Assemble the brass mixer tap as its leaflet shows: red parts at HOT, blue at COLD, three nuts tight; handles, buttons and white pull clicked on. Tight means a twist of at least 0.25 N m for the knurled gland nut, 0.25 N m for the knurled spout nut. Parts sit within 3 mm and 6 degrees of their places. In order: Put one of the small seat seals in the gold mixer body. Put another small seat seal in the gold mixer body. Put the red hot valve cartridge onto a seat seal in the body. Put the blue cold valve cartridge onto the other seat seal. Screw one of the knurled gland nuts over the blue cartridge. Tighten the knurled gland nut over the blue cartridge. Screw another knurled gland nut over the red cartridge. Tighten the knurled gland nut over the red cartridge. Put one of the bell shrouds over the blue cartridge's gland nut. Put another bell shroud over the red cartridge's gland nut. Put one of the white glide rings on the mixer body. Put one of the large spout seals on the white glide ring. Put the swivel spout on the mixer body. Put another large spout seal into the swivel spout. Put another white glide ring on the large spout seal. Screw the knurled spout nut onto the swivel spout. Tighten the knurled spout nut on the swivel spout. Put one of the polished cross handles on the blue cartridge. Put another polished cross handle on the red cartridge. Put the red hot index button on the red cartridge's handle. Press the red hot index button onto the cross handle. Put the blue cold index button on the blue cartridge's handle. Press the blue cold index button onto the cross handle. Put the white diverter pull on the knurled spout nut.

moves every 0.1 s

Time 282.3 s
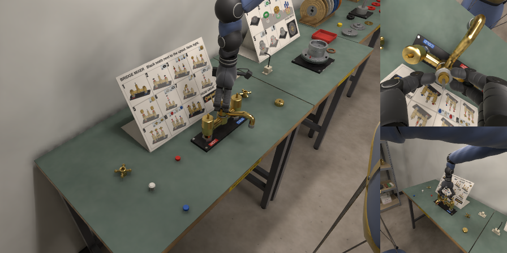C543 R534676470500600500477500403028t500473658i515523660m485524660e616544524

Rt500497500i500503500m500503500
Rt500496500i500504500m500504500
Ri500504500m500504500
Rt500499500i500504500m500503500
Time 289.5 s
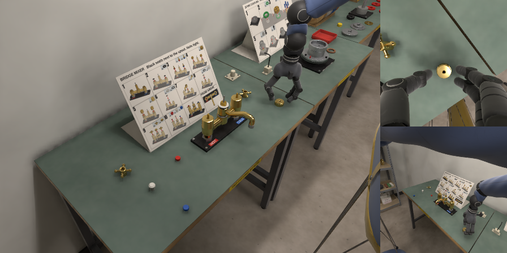C543 R600699510500600500600500503051t500463676i515536678m485536678e690550520

R499518498501500500500
R501510499
hold
R501499499
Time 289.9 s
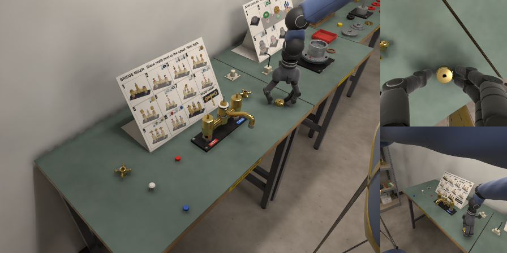C543 R600703510500600500600500503051t500463676i515536678m485536678e687551521

hold
Rt500504500i500497500m500497500
Rt500511500i500489500m500489500
Rt500508500i500493500m500493500
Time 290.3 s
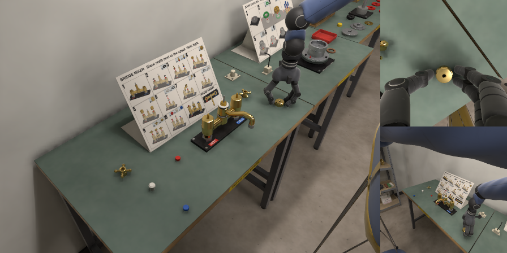C543 R600703510500600500600500503039t500469676i515531678m485531678e687551521

Rt500510498i500492499m500492499
Rt500520493i500485496m500485496
Rt500525490i500481494m500480494
R500497498t500522492m500482495
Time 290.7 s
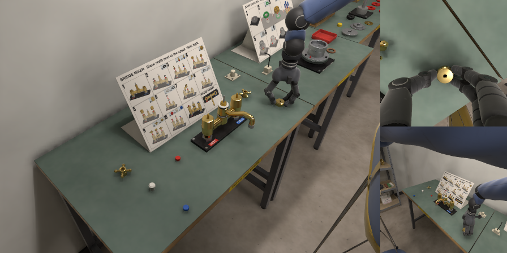C543 R600703510500600500600500503029t500475675i515526677m485526677e687551521

R499490498t500520493
R498482498500499500500t500519493i500484495m500484495
R492473493500495500500t500517494i500485496m500485496
R484466488500490500500t500516494i500486496m500486496
